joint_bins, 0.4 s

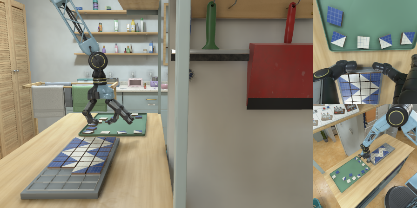R joints -29 51 -7 101 9 27 14, 688 272 68, 4 0 -100, 100 5 4, 39, tips 0 -32 158, 30 124 157, 0 30 161, -30 124 157. Torso joints 665. Camera 1041 -839 364, -10 98 -18, 99 10 0

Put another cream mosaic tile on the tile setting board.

117 137 128 118 130 129 138 65 128 128 128 128 128 128 128 128 128 128 128 128 128
